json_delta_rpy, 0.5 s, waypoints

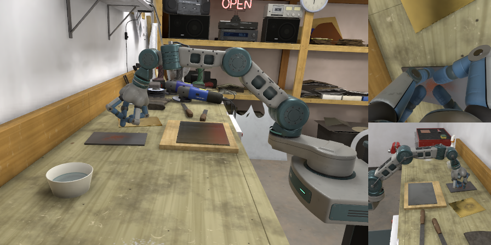R 782 -114 44, 40 -6 -92, -53 80 -28, 2, tips 0 0 158, 20 0 124, 0 21 125, -21 0 125. Camera 528 844 337, 3 -96 -28, -100 -4 4

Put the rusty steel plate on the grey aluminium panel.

{"arm": {"position": {"x": 11.9, "y": -17.1, "z": -1.0}, "rotation": {"roll": -0.2, "pitch": -2.0, "yaw": -1.4}, "thumb": {"thumb_x": 0.0, "thumb_y": 0.2, "thumb_z": -0.1}, "index": {"index_x": 0.1, "index_y": 0.0, "index_z": -0.1}, "middle": {"middle_x": 0.0, "middle_y": 0.2, "middle_z": 0.0}, "ring": {"ring_x": -0.2, "ring_y": 0.0, "ring_z": 0.2}}}
